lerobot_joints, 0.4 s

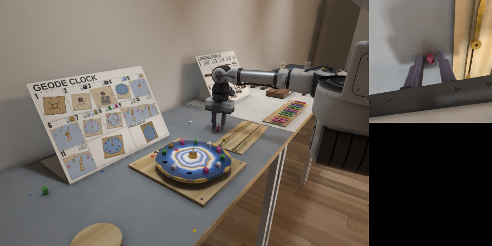R joints 69 94 -92 89 -86 88 -92, 752 -231 22, 0 -1 -100, -93 -38 0, 28. Torso joints 603. Base. Camera 127 479 426, 71 -59 -38, -64 -77 1
{"j1.pos": 68.8, "j2.pos": 94.2, "j3.pos": -92.5, "j4.pos": 89.4, "j5.pos": -86.3, "j6.pos": 87.7, "j7.pos": -91.8, "grip.pos": 25, "t1.pos": 602.6, "forward.pos": 0.0, "left.pos": 0.0, "turn_left.pos": 0.0}

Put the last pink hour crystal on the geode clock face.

{"j1.pos": 68.8, "j2.pos": 94.2, "j3.pos": -92.5, "j4.pos": 89.4, "j5.pos": -86.2, "j6.pos": 87.7, "j7.pos": -91.8, "grip.pos": 0, "t1.pos": 602.6, "forward.pos": 0.1, "left.pos": -0.2, "turn_left.pos": 0.0}
